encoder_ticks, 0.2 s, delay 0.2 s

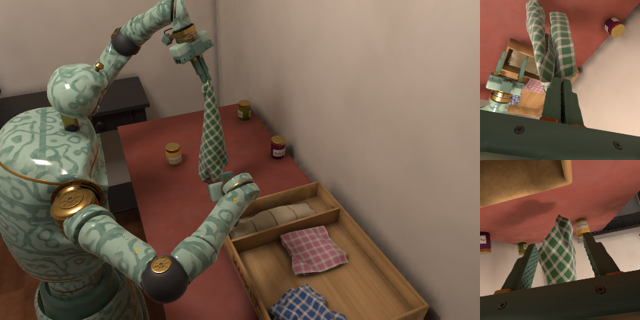R joints 112 65 -93 109 -61 68 102, 496 -168 142, -1 81 -59, -100 -1 0, 60. L joints 149 12 -85 66 158 -122 34, 519 13 408, 31 -22 -93, 91 35 22, 2. Torso joints 197. Base. Camera 239 -1020 906, 28 75 -60, 93 -35 -1
3326,2793,987,3288,1359,2823,3207,60,3746,2179,1085,2804,3846,665,2433,2,197,0,0,2048

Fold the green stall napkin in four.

3322,2776,988,3268,1359,2824,3202,60,3743,2181,1087,2805,3845,664,2428,1,197,0,0,2048
